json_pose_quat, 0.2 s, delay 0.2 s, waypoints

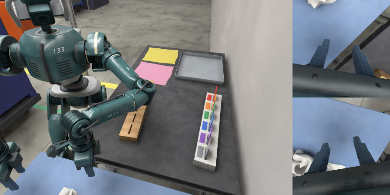R 535 -28 81, -1 0 -100, -99 -10 1, 48. L 514 210 87, 0 1 -100, -99 -11 0, 46. Base. Camera 868 373 654, -78 6 -62, 8 100 0
{"right": {"position": [0.535, -0.028, 0.081], "rotation": [0.003, 0.742, -0.670, -0.003], "gripper": 0.048}, "left": {"position": [0.514, 0.210, 0.087], "rotation": [0.006, -0.745, 0.667, 0.004], "gripper": 0.046}, "base": [0.000, 0.000, 0.000]}

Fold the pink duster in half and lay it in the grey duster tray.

{"right": {"rotation": [0.002, 0.747, -0.664, -0.003], "gripper": 0.045}, "left": {"rotation": [0.005, -0.750, 0.662, 0.002]}, "base": [-0.001, 0.000, 0.003]}
